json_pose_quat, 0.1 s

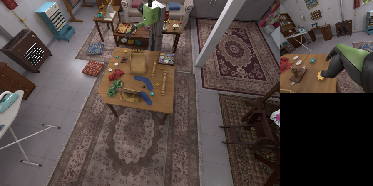R 379 -171 201, 54 55 -65, 71 -70 -1, 23, tips 15 20 124, 15 74 125, 6 43 74, -10 40 66. Base. Camera 1231 1434 1482, -27 -41 -87, -81 59 -3
{"arm": {"position": [0.379, -0.171, 0.201], "rotation": [0.164, -0.837, -0.348, -0.388], "gripper": 0.023, "thumb": [0.015, 0.020, 0.124], "index": [0.015, 0.074, 0.125], "middle": [0.006, 0.043, 0.074], "ring": [-0.010, 0.040, 0.066]}, "base": [0.000, 0.000, 0.000]}

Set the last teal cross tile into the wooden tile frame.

{"arm": {"position": [0.378, -0.171, 0.201], "rotation": [0.164, -0.837, -0.349, -0.388], "ring": [-0.010, 0.040, 0.065]}, "base": [0.000, 0.000, 0.020]}
